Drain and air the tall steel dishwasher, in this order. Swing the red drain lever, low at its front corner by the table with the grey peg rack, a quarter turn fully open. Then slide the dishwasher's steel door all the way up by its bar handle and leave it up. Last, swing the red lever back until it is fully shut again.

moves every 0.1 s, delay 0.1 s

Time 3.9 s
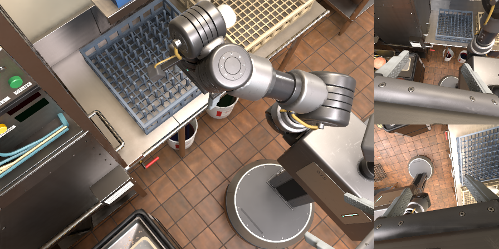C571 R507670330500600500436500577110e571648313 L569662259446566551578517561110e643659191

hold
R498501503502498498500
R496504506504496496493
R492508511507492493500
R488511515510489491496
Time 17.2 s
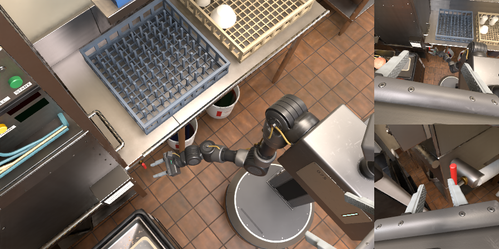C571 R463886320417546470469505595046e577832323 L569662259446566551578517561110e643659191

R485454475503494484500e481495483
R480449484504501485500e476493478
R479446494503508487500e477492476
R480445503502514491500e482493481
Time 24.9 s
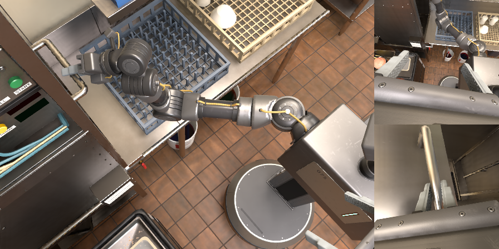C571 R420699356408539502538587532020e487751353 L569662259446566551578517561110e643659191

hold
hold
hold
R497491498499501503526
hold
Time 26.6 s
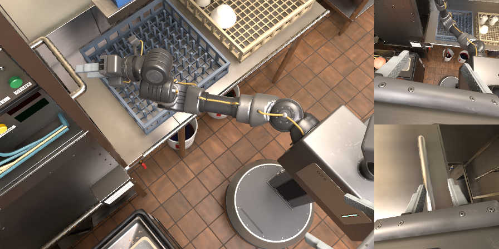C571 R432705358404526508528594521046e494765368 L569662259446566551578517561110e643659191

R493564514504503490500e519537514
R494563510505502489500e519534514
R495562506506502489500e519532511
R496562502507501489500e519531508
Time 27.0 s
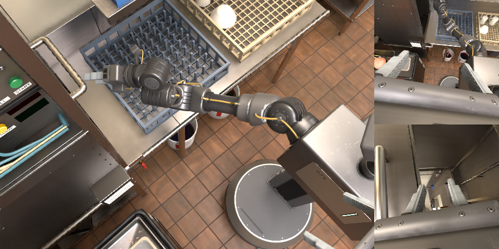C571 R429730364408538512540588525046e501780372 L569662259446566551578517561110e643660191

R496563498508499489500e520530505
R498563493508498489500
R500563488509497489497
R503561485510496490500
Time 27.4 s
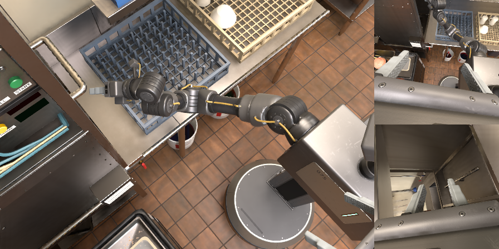C571 R428754362414549516551579535046e509791374 L569662259446566551578517561110e643659191

R506561484510496491500
R509560483510496492497
R512560483510496492500
R514557483510495492500
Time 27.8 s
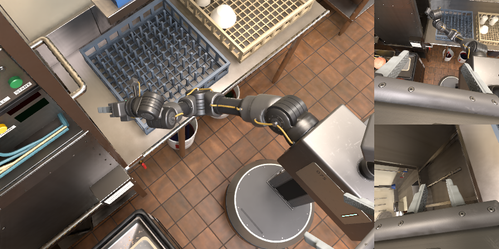C571 R430778356420556519558566548040e518800377 L569662259446566551578517561110e643659191

R517557483509495492500
R521556482509496491500
R524556481509496491500
R525553480509495491500
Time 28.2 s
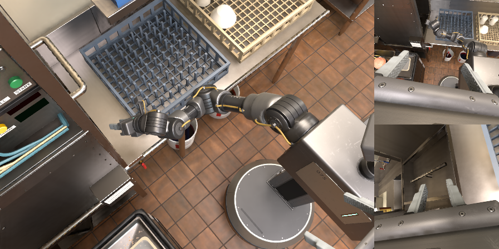C571 R437800349425562522561553559040e525802384 L569662259446566551578517561110e643659191

R527552477508495491500
R527549474507495492500
R526549471506495492500
R523548467505494492500
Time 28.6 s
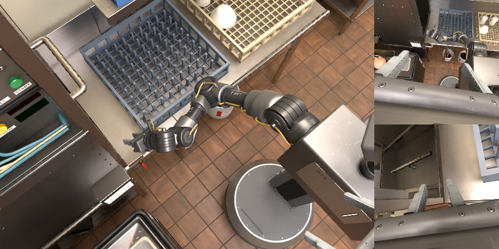C571 R447820341431568525562539568040e526800387 L569662259446566551578517561110e643659191

R521547464505495493500
R520547461506495493500
R518546464506496494500
R515549468506497494500
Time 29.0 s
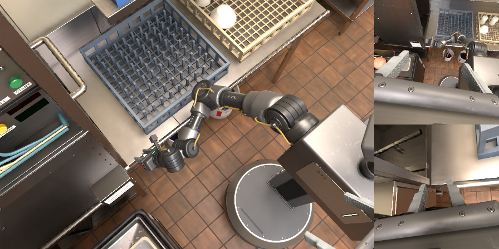C571 R455839327435572526561527575040e522802380 L569662259446566551578517561110e643659191

R512554475507499495500
R508557485508500495500
R505559495509501495500
R498558508510502496500
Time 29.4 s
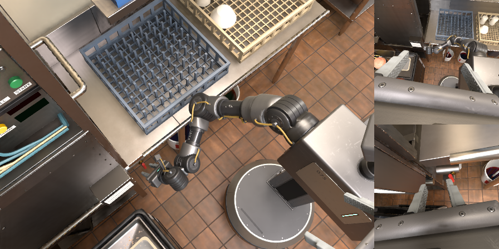C571 R459860319440573533561515577040e522808368 L569662259446566551578517561110e643659191

R493557517511503497500
R487553524511504499500
R484550527509504500500
R479540527507504502500
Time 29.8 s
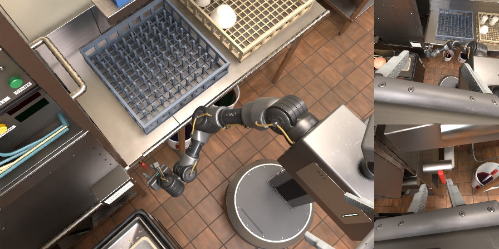C571 R456882325444568547565502576040e524813357 L569662259446566551578517561110e643659191

R479531523504503503500
R481522518
R486516514501501502500
R492508508
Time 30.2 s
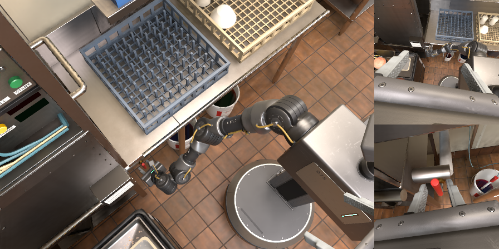C571 R448894334444564552568500573040e525816348 L569662259446566551578517561110e643659191

R497502503
hold
R500499501500500500460
R500500500
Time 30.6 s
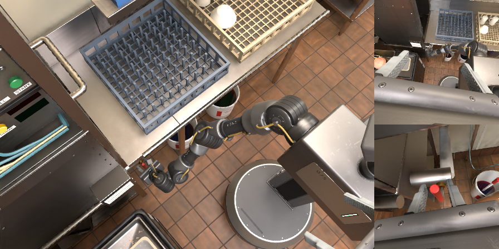C571 R447895335444563553568500573040e525816347 L569662259446566551578517561110e643659191

hold
hold
hold
hold
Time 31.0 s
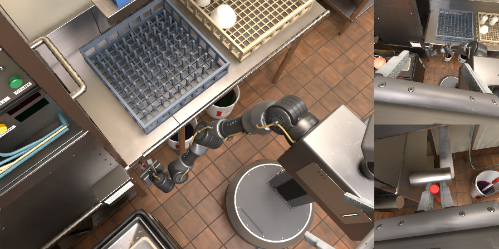C571 R447895335444563553568500573015e525816347 L569662259446566551578517561110e643659191

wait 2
R501500501497502503500
R503500503494505506500
R505500504491508510500
R506501505489511512500
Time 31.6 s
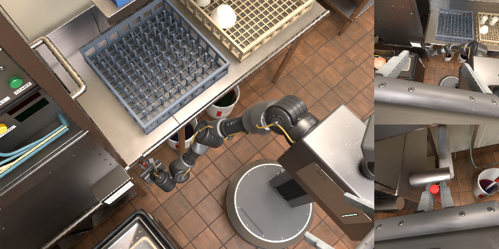C571 R448895336442563552572509569015e527817348 L569662259446566551578517561110e643659191

R506501506487512514500
R507502506487512514500
R507503506486511514500
R507503505486511513500
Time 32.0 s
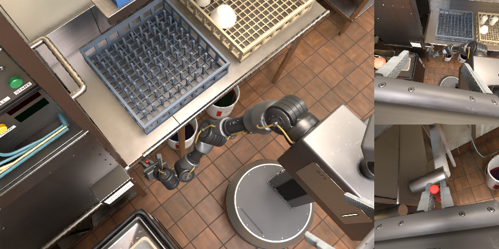C571 R450896338438560551577533555015e531819350 L569662259446566551578517561110e643659191

R507504505486511513500e510506504
R506504505486512512500
R506505505486512512500
R506506505486511512500
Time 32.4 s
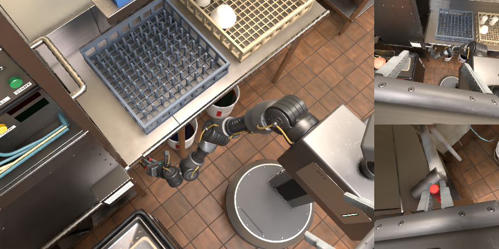C571 R453898340436559549577554535014e535821351 L569662259446566551578517561110e643659191

R506506504485511512500
R506507504485511512500
R505508504485512511500
R505508503485512511500
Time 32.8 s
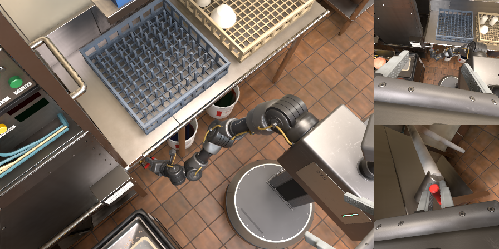C571 R455900342433558547570571512015e540824349 L569662259446566551578517561110e643659191

R505509503484512511500
R504510503484511511500
R504511502484511510500e507503495
R503511502484512510500
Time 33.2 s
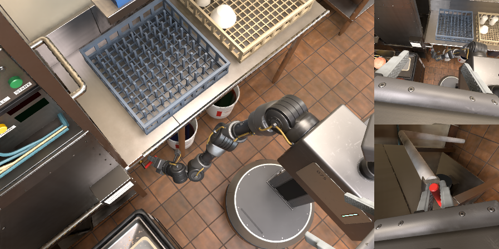C571 R457904344432558545557580484015e543826347 L569662259446566551578517561110e643659191

R502512501484512509500e507504486
R502512501484512509500e508505480
R501511500485511508500e507503478
R501511500487510508500e503501479
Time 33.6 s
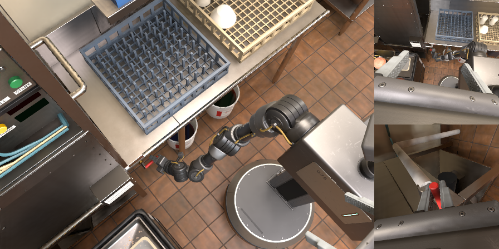C571 R458909344432559543544580459015e546827341 L569662259446566551578517561110e643659191

R500509499490508506500e500500482
R500507499492506504500e499500486
R500503499495504502500e499499491
R500503499
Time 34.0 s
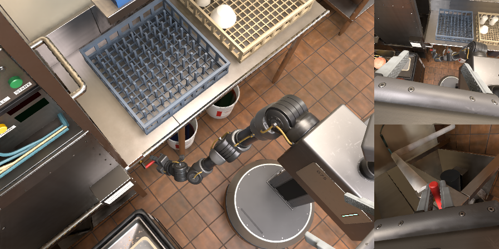C571 R458911344431559542537578450015e546827336 L570662259446566551578517561110e643659191

hold
hold
hold
R500503499499501500525
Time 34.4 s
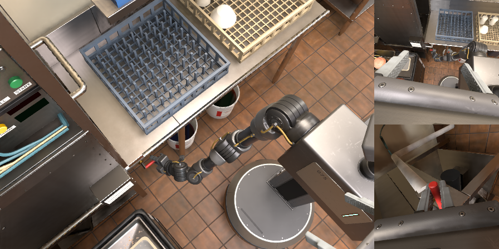C571 R458911344431559542536578450015e547827336 L569662259446566551578517561110e643659191

hold
hold
hold
hold
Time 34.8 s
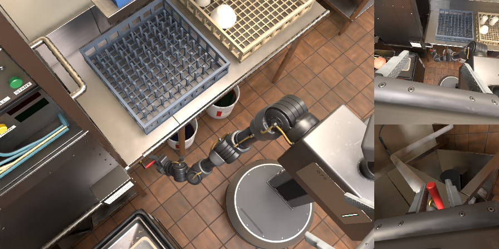C571 R458912344432560542536578449040e546827336 L569662259446566551578517561110e643659191

hold
R505495497502499501500
R512488493503499500500e520508505
R522480486505498500513
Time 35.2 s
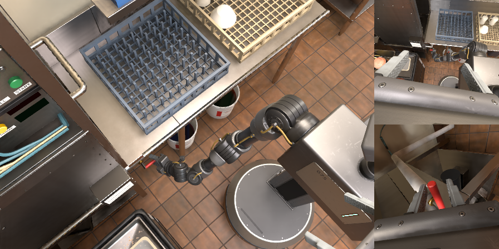C571 R460910343431559543536579451040e549828336 L569662259446566551578517561110e643659191

R529472481506498500500
R534469475506498501540
R531471473504499501536
R526476474503499501540
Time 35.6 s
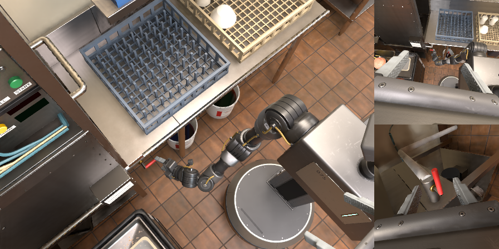C571 R472899334430556545537582456081e562832339 L569662259446566551578517560110e643659191

R518482480502499501529e511502496
R512489487
hold
hold
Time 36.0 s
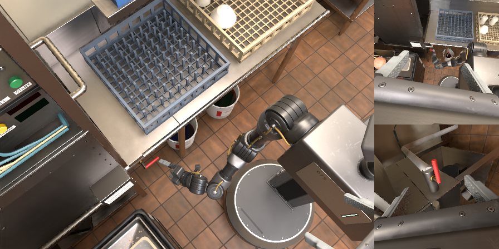C571 R477894328429555545537583458110e565833338 L569662259446566551578517561110e643659191

R500500500
hold
hold
hold
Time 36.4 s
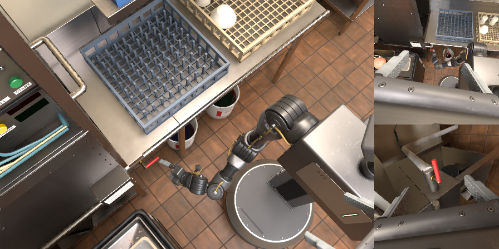C571 R477894328429554545537583458110e565833337 L569662259446566551578517561110e643659191

hold
hold
hold
hold
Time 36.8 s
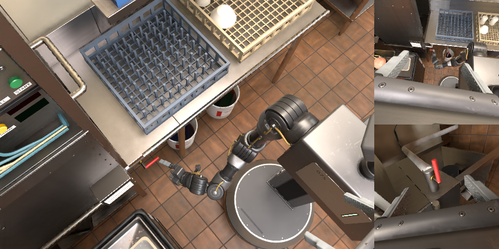C571 R477894328429554545537583458110e565833337 L569662259446566551578517561110e643659191

done
